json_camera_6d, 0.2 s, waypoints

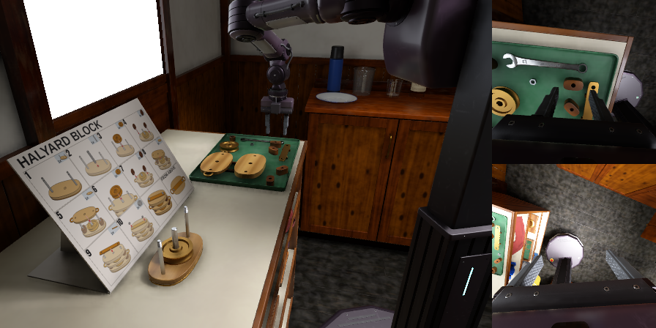R 560 -422 1202, 0 91 42, 98 -8 16, 110. L 112 -123 1304, 0 91 43, 97 10 -21, 52. Base. Camera 1371, 0 -91 -42
{"right": {"position": [0.560, -0.422, 1.202], "rotation": [-0.179, -0.416, 0.892, 0.984, -0.078, 0.161], "gripper": 0.110}, "left": {"position": [0.112, -0.123, 1.304], "rotation": [0.234, -0.414, 0.880, 0.972, 0.096, -0.213], "gripper": 0.052}, "base": [0.000, 0.000, 0.000]}

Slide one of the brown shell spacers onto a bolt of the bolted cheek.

{"right": {"position": [0.560, -0.422, 1.202], "rotation": [-0.179, -0.416, 0.892, 0.984, -0.078, 0.161], "gripper": 0.110}, "left": {"position": [0.112, -0.123, 1.303], "rotation": [0.234, -0.416, 0.879, 0.972, 0.097, -0.213], "gripper": 0.052}, "base": [0.000, 0.000, 0.000]}
